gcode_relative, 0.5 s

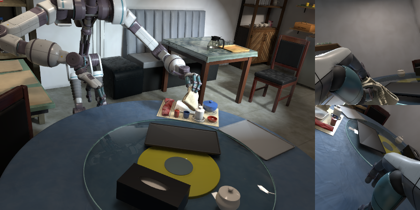R 672 -162 110, 4 3 -100, 87 49 5, 58, tips 21 19 154, 30 97 155, 5 97 155. L 791 437 148, 72 -40 -57, -67 -18 -72, 7, tips 22 -44 153, 30 -71 154, 6 -71 154. Base. Camera 2048 -608 794, -76 48 -43, 49 86 9

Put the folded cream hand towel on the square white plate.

T1 G91 G1 X0.0 Y0.0 Z0.0 A0.0 B0.0 C0.0 S58.6
T2 G91 G1 X3.1 Y1.1 Z-3.4 A0.0 B0.0 C0.0 S0.0
